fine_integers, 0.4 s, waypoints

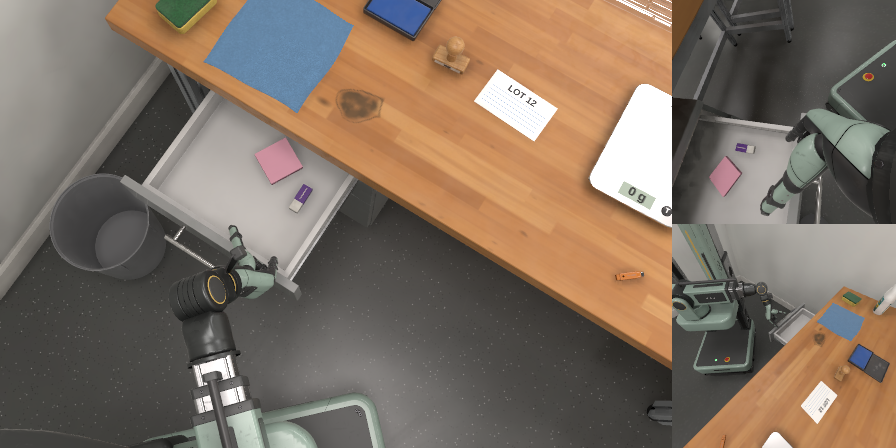R 110 536 153, 7 78 -63, 55 -55 -63, 63, tips 15 -7 125, 15 98 126, 7 44 74, -10 40 66. Camera 207 233 1491, 4 23 -97, 98 -21 -1
10999,53565,15268,-21904,-6181,-3883,6280,1491,-691,12460,1487,9823,12600,654,4356,7415,-1016,4025,6577

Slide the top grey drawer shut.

5497,52245,12477,-21618,-4345,-484,6274,1501,-659,12464,1478,10026,12591,655,4370,7375,-1021,4090,6506
